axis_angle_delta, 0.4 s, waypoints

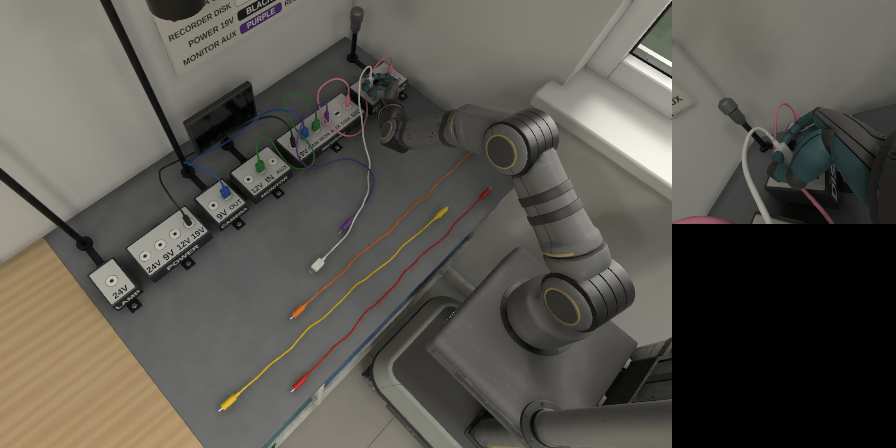R 699 -182 870, 97 1 -24, -1 -100 -9, 6, tips 15 26 91, 15 50 92, 6 38 53. Base. Camera 213 452 1655, 29 -34 -90, -69 -72 5

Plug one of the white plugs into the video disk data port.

position: 0.4 -0.2 -0.6; rotation: -0.04 -0.46 0.89 0.3; gripper: 0.0; thumb: 0.3 2.4 -1.5; index: 0.5 -2.1 -1.6; middle: 0.0 0.0 0.0
